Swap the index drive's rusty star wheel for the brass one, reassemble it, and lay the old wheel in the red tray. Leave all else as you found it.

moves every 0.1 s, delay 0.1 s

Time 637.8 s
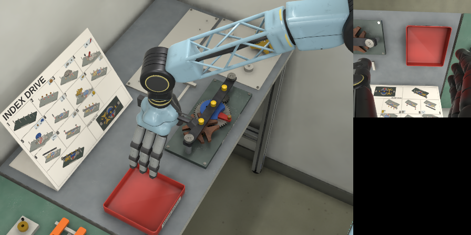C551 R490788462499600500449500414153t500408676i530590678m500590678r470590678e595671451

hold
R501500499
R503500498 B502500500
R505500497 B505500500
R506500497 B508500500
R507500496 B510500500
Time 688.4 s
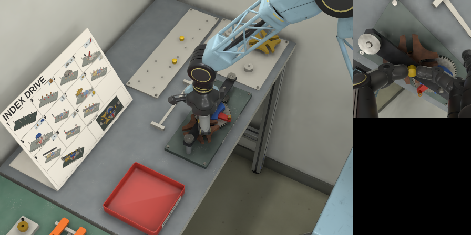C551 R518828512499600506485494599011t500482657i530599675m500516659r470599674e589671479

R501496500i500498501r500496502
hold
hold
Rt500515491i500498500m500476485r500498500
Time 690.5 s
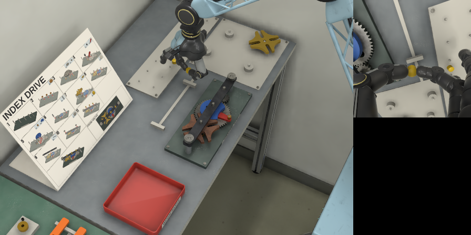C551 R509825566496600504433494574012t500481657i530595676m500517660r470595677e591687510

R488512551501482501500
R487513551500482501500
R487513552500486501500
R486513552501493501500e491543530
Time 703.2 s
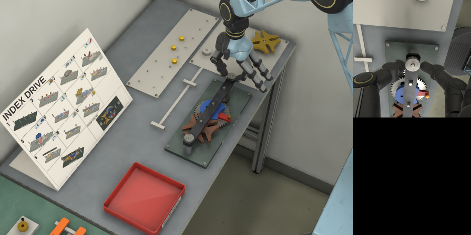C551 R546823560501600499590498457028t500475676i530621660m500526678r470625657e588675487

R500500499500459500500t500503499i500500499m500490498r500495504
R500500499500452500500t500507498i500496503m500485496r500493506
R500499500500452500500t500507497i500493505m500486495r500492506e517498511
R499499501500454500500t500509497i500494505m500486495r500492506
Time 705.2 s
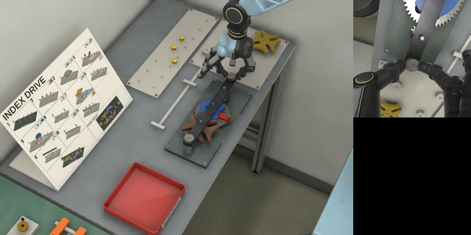C551 R546822560498600500400498505023t500476675i530601674m500522677r470595676e621678512

R499500498500454500500e517509517
R499500498500454500500
R499500498499453500500
R499501498499452500500
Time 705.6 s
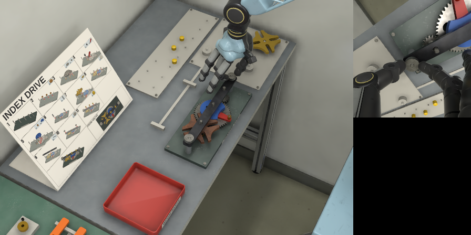C551 R546822560498600499421498439023t500476675i530601674m500522677r470595676e628682519

R499501498499452500500
R500500498499452500500e518517520
R500500499499453500500
R500501499499454500500
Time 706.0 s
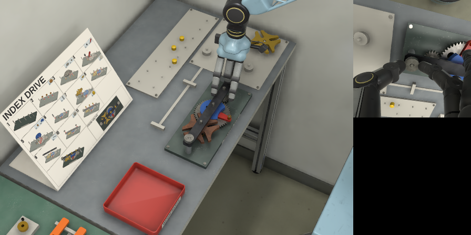C551 R546822560499600498474498403023t500476675i530601674m500522677r470595676e634687525

R500501499499454500500
R500500499499459500500e514517516
R500500499500477500500
hold
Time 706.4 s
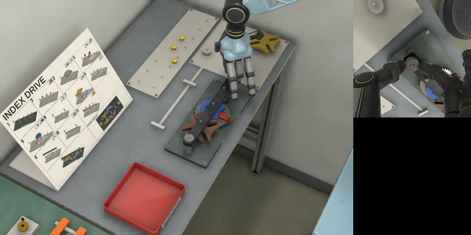C551 R546822560501600498536498407023t500476675i530601674m500522677r470595676e640694533

hold
hold
R500499500499502500500t500506498m500492498
R500499500500505500500t500501500m500498500
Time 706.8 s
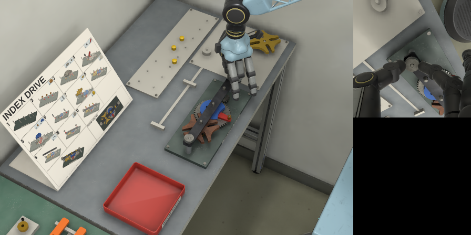C551 R545822560501600498536498407023t500476675i530601674m500522677r470595676e641694533

R501498500500511500500t500499500m500501500
R501497499500519500500
R500498500500531500500t500499499
R500499500500542500500t500499500m500501500e487486486
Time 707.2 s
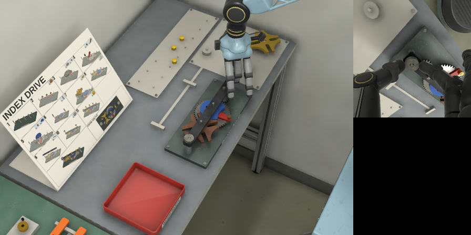C551 R546821560500600498515498401026t500474676i530601674m500523678r470595676e640692531

R500500500500547500500t500496500m500504500
R501500499500547500500
R500499499501547499500m500502500
R499499500501547499500t500498500i500512493m500501500r500514492e484487483
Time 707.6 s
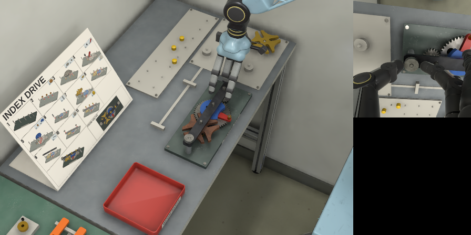C551 R546822560499600498447498415032t500471676i530601674m500526678r470595676e633685524

R500499500500547500500i500514491m500501500r500520488
R501500500500546500500i500512492m500502500r500520487
R500499500501546500500i500509493r500515489
R499499499501547500500i500510492r500511492
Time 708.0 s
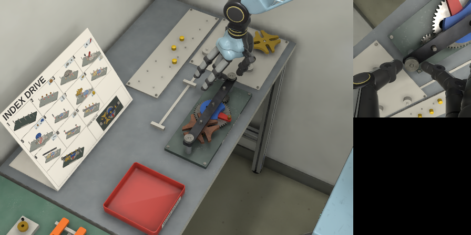C551 R546822560498600500402498480035t500470676i530615665m500528678r470617663e624679514

R500499500500547500500i500509492r500507494
R501500500500547500500r500504497e485493487
R500500500501546500500i500503497
R500500500501546499500i500502498r500504497
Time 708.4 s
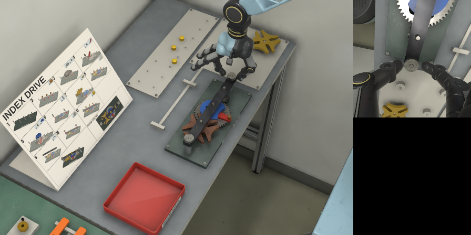C551 R546822560498600501409498542036t500470676i530623658m500528678r470622659e619676509

R499499499500547500500r500502498
R499500499500547500500
R501500500500546500500e486497488
R500499500501546499500r500502498
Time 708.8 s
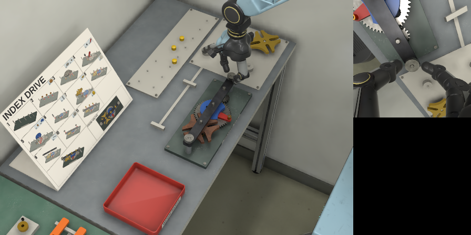C551 R546822560499600501459498591036t500470676i530624657m500529678r470623659e611674503

R500499500501547499500
R499500499501547500500r500503497
R500500500500546500500e487500491
R500500500500546500500
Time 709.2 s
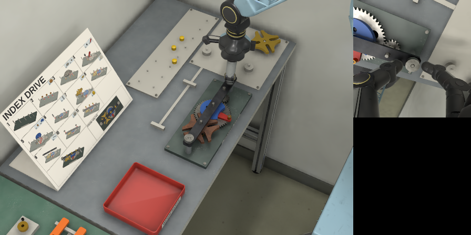C551 R546821560501600502538498592036t500470676i530624657m500528678r470622659e603673496

R500500500500547500500
R499499499501547499500
R499499500501546499500
R499500500500546500500e488501493
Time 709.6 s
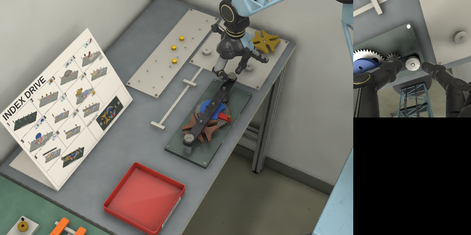C551 R546821559502600501585498552036t500470676i530624657m500529678r470622659e598673493

R500500500500547500500
R501501501500547499500
R500502500500547499500
R500502500501542500500
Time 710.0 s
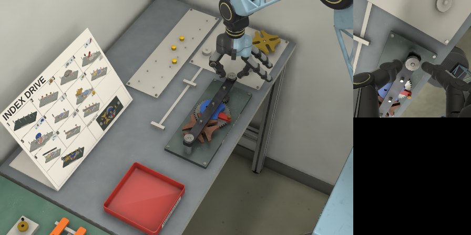C551 R546822560502600499596498474036t500470676i530624657m500529678r470622659e590674488

R500501500501524500500
R500500499500507500500
hold
hold
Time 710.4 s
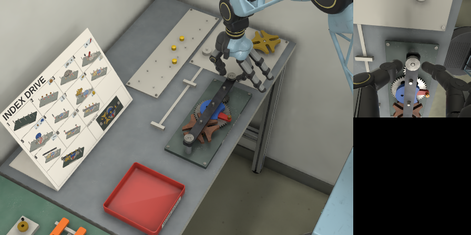C551 R546822560501600499588498453036t500470676i530624657m500529678r470622659e588674487

R500501500t500502500m500499500r500503498
R500502500t500504500m500496500
Rt500504500
Rt500504500m500496500
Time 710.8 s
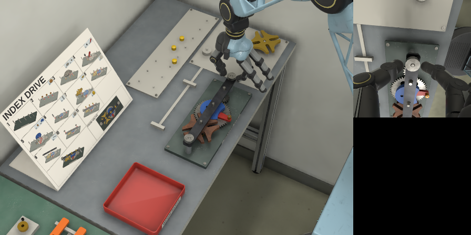C551 R546823560501600499589498454032t500472676i530624657m500527678r470624658e588675487

R500500500t500504500m500496500
R500500500500497500500t500504500m500496500
R500500500500480500500t500504500m500501500e508499506
R500500500500461500500t500501500m500497499
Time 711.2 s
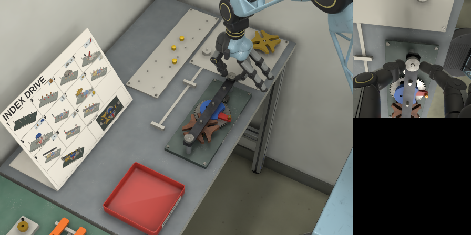C551 R546823559502600499591498459025t500476676i530624657m500524678r470625657e588675487

R501500500500453500500t500504498i500497503m500491497r500496504
R500500500500452500500t500507497i500494505m500485495r500493506
R500500500500453500500t500509497i500493506m500485495r500493506
R500500500499454500500i500492506m500485495r500492506e517499511
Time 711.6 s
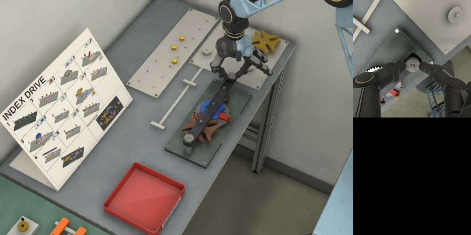C551 R546823560502600501593498536024t500476675i530620661m500523678r470619662e594674492

R500499500499454500500i500492506r500492506
R500500501500454501500i500492506r500492506
R499500500500453501500i500492505r500492505
R499500500499453500500i500492505r500492505
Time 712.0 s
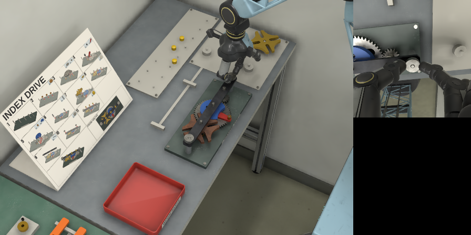C551 R546823560501600502555498584023t500477675i530611667m500523678r470611668e600673495

R499500500499454500500i500492505r500492505
R499500500499454501500i500492505r500492505e518501514
R499500500500454501500i500492504
R499500500500453500500i500493503r500497501
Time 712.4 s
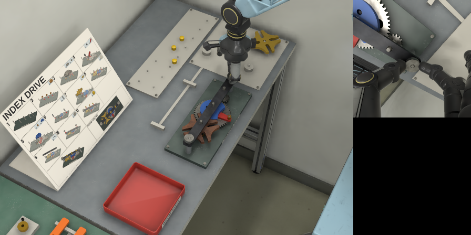C551 R546822560500600502478498597023t500476676i530600674m500522677r470600674e608674501

R499500499499453500500
R499500500499454500500i500497502r500499500e518505516
R499500499499454501500i500498501r500497501
R499501499499453501500r500496502
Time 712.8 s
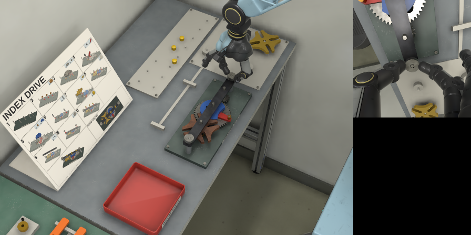C551 R546822560499600502425498566023t500476676i530596676m500522677r470599674e614675506

R499501499499453500500
R499500499499454500500
R499501499499454500500e518509517
R499501499499453500500
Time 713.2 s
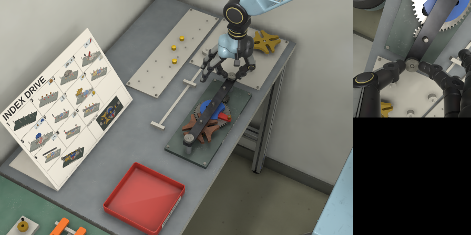C551 R546822560498600500400498491023t500476676i530595676m500522677r470595676e623679514

R499501498499453500500
R499501498499454500500e518512518
R499501499499454500500
R500501499499453501500m500488496r500499500
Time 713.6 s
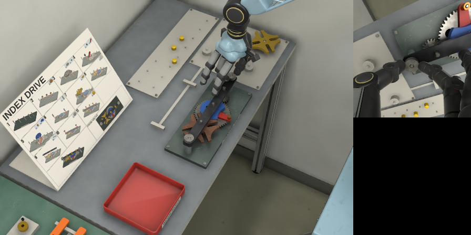C551 R546822560499600499424498435023t500475676i530595676m500522677r470595676e628682519

R500501498499453501500
R500501499500454500500e517516519
R499501499500454500500
R500501499499453500500
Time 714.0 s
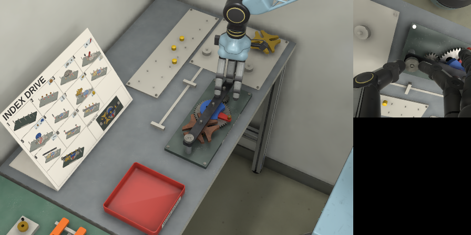C551 R546822560500600499486499401023t500475676i530595676m500522677r470594676e636688527

R500501499499455500500
R500501499499472500500
R500501499500490500500
hold
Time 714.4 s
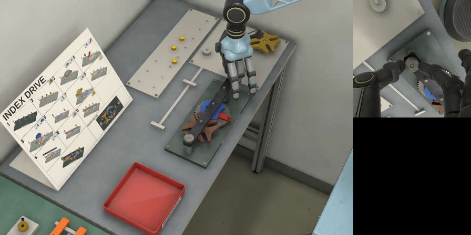C551 R546822560500600498538498408023t500476676i530595676m500522677r470594676e641695533

hold
R500500500499503500500t500506498m500493498
R500499500500506500500t500501500m500499500
R500498499500512500500t500499500m500501500
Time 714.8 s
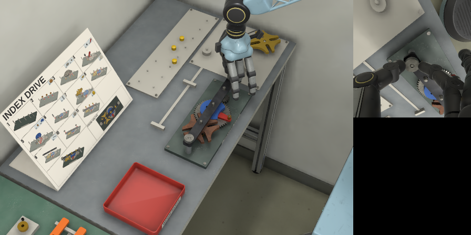C551 R546822560500600498535498406024t500476676i530595676m500522678r470594676e641695533

R500498499500519499500e495494494
R500499500500531499500t500499500m500501500
R500499500500542500500m500501500
R500499499501546500500t500496500m500504500
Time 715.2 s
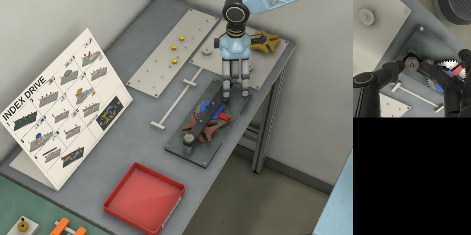C551 R546822560500600498498498400027t500473676i530595676m500524678r470594676e639692530

R501499500501547500500t500496499m500504499e486484483
R500499500500547500500t500496499m500503500
R500499500500547500500t500498500i500509496r500509496
R500500500500547500500i500517491r500517491
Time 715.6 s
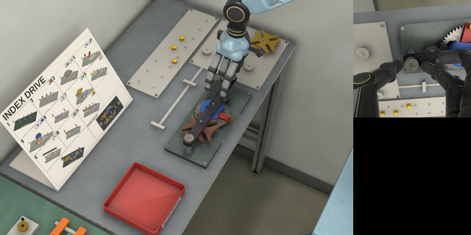C551 R546821560499600498426498433035t500469675i530596675m500527678r470596676e630683521

R500499500501546500500i500517490m500501500r500517491
R501499500501546500500i500516489r500516489
R500499499500547500500i500514489r500514489e485491485
R500500500500547500500i500511492r500511491
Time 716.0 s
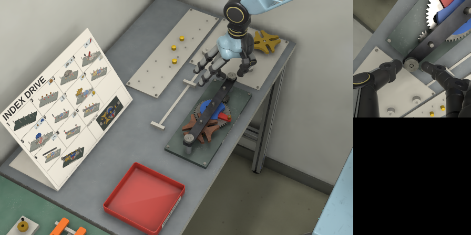C551 R546821559498600500400498498036t500469676i530617663m500528678r470617663e623678513

R501500500500547499500i500507495
R500499499501547500500r500504497
R499499499501546500500i500501499
R500500500500546500500e485496488
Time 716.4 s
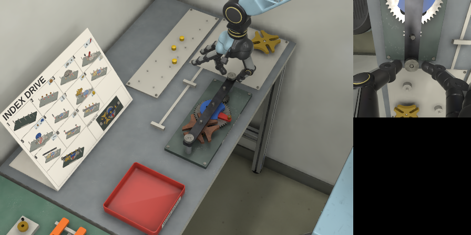C551 R546821560498600501418498557037t500469676i530624657m500528678r470625657e617675508

R500500500500547500500
R500500500500547499500
R499499499501546499500i500502498
R499500500501546500500
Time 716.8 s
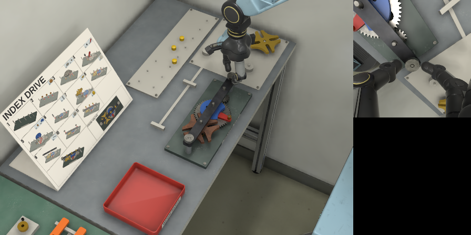C551 R546821560500600501476499597037t500469676i530623659m500528678r470625657e610674502

R500500500501547500500e488499490
R500500500500547500500
R500500500500547500500i500503497
R500499499500546499500
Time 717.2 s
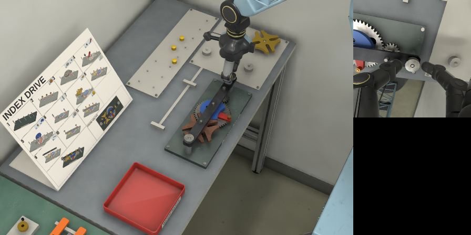C551 R546821560500600501546498589037t500469676i530623659m500528678r470625657e604673497

R500499500501546499500
R499500501501547500500
R499500500500547500500
R500500500500546499500
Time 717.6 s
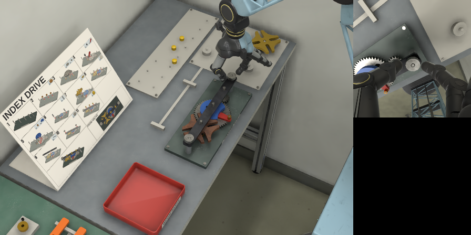C551 R546821560501600501593498536037t500469676i530622659m500528678r470625657e597673492

R500501500500546499500e488502493
R500502499501547500500
R501502500501542500500
R500501500500524500500
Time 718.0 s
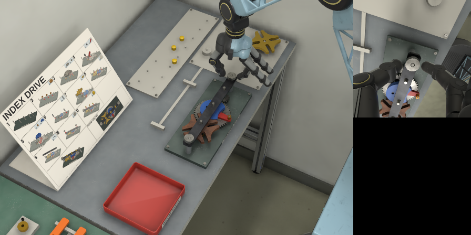C551 R546822560501600500594498466037t500469676i530622659m500528678r470625657e591674488

hold
R500500500500501500500
hold
hold
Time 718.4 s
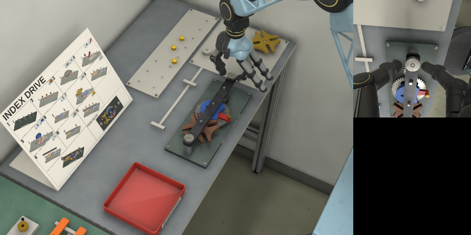C551 R546822560501600499588498453037t500469676i530622659m500528678r470625657e589674487

R501501500t500502500i500502498m500499500
Rt500505500m500496500
R500501500t500505500
Rt500505500m500496500
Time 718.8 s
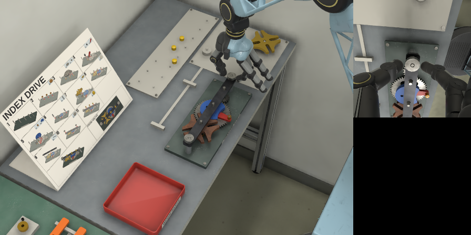C551 R546822560501600499588498453032t500471676i530622660m500526678r470625657e589674487

Rt500505500m500496500
R500500500500496500500t500505500m500496500
R500500500500479500500t500502500m500501500
R500500500500461500500t500503499m500495499r500499501
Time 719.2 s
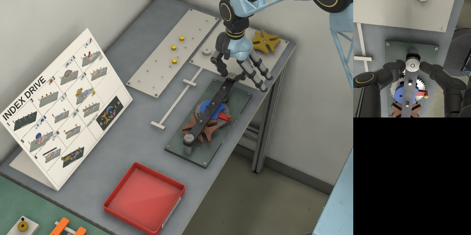C551 R545823560502600499594498466026t500476676i530621660m500524678r470625657e590674488

R501500500500453500500t500506497i500499501m500489496r500496504
R501500500500453500500t500509496i500495504m500484494r500491507e516498511
R500500500500453500500i500492506m500485495r500491507
R500499500500453500500t500509497i500491507m500485495r500492506
